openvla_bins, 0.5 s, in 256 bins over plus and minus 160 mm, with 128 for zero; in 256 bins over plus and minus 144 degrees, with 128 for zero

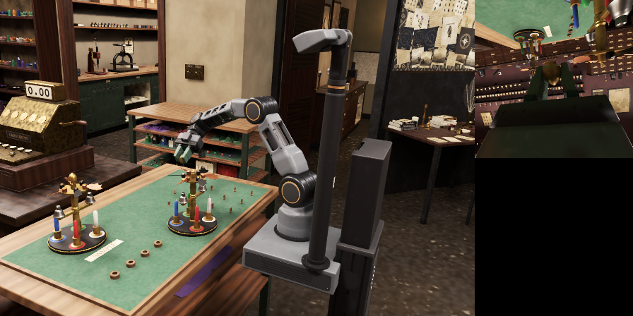R -223 -2 1596, -37 77 -52, 90 17 -39, 26. Base. Camera 731, 4 -95 -30

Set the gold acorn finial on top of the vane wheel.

165 132 41 129 109 122 1 128 128 128
